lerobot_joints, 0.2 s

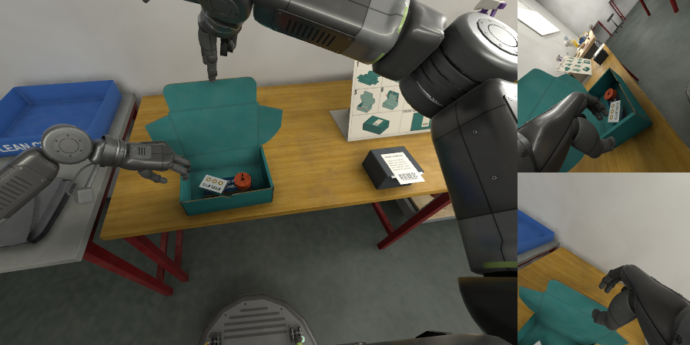R joints 106 13 -79 87 60 -79 71, 567 58 346, 17 16 -97, 98 11 19, 40, tips 15 20 124, 23 74 125, 7 74 125, -10 40 66, -22 39 60. L joints 48 59 -45 109 96 -60 -50, 450 188 118, 22 -13 -97, -13 98 -16, 40, tips 15 -19 124, 24 -74 125, 6 -75 125, -10 -40 66, -22 -39 60. Torso joints 268. Base. Head -5 49. Camera 101 -5 570, 61 -6 -79, -8 -100 1
{"right_j1.pos": 105.6, "right_j2.pos": 13.4, "right_j3.pos": -79.0, "right_j4.pos": 87.0, "right_j5.pos": 59.6, "right_j6.pos": -79.2, "right_j7.pos": 70.7, "right_grip.pos": 41, "right_thumb_x.pos": 15.1, "right_thumb_y.pos": 19.6, "right_thumb_z.pos": 124.3, "right_index_x.pos": 23.4, "right_index_y.pos": 74.5, "right_index_z.pos": 125.3, "right_middle_x.pos": 6.6, "right_middle_y.pos": 74.0, "right_middle_z.pos": 125.2, "right_ring_x.pos": -9.8, "right_ring_y.pos": 40.2, "right_ring_z.pos": 66.5, "right_little_x.pos": -21.6, "right_little_y.pos": 39.4, "right_little_z.pos": 60.0, "left_j1.pos": 48.0, "left_j2.pos": 58.5, "left_j3.pos": -45.2, "left_j4.pos": 109.4, "left_j5.pos": 95.8, "left_j6.pos": -59.5, "left_j7.pos": -50.3, "left_grip.pos": 42, "left_thumb_x.pos": 14.8, "left_thumb_y.pos": -19.4, "left_thumb_z.pos": 124.2, "left_index_x.pos": 23.7, "left_index_y.pos": -74.4, "left_index_z.pos": 124.9, "left_middle_x.pos": 5.8, "left_middle_y.pos": -74.7, "left_middle_z.pos": 124.8, "left_ring_x.pos": -10.0, "left_ring_y.pos": -40.4, "left_ring_z.pos": 66.3, "left_little_x.pos": -21.5, "left_little_y.pos": -38.9, "left_little_z.pos": 59.8, "t1.pos": 268.2, "forward.pos": 0.0, "left.pos": 0.0, "turn_left.pos": 0.0, "pan.pos": -4.8, "tilt.pos": 48.8}

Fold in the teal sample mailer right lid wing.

{"right_j1.pos": 105.6, "right_j2.pos": 13.5, "right_j3.pos": -79.1, "right_j4.pos": 87.6, "right_j5.pos": 59.2, "right_j6.pos": -79.3, "right_j7.pos": 71.2, "right_grip.pos": 42, "right_thumb_x.pos": 14.9, "right_thumb_y.pos": 19.9, "right_thumb_z.pos": 124.5, "right_index_x.pos": 23.4, "right_index_y.pos": 74.2, "right_index_z.pos": 125.3, "right_middle_x.pos": 6.5, "right_middle_y.pos": 74.1, "right_middle_z.pos": 125.2, "right_ring_x.pos": -9.8, "right_ring_y.pos": 40.2, "right_ring_z.pos": 66.7, "right_little_x.pos": -21.5, "right_little_y.pos": 39.4, "right_little_z.pos": 60.1, "left_j1.pos": 48.4, "left_j2.pos": 56.6, "left_j3.pos": -45.6, "left_j4.pos": 107.8, "left_j5.pos": 96.7, "left_j6.pos": -60.7, "left_j7.pos": -54.1, "left_grip.pos": 42, "left_thumb_x.pos": 14.9, "left_thumb_y.pos": -19.1, "left_thumb_z.pos": 124.2, "left_index_x.pos": 23.7, "left_index_y.pos": -74.5, "left_index_z.pos": 124.9, "left_middle_x.pos": 5.8, "left_middle_y.pos": -74.7, "left_middle_z.pos": 124.8, "left_ring_x.pos": -10.0, "left_ring_y.pos": -39.7, "left_ring_z.pos": 65.8, "left_little_x.pos": -21.3, "left_little_y.pos": -38.8, "left_little_z.pos": 59.8, "t1.pos": 268.2, "forward.pos": 0.1, "left.pos": -0.1, "turn_left.pos": 0.0, "pan.pos": -4.8, "tilt.pos": 48.8}
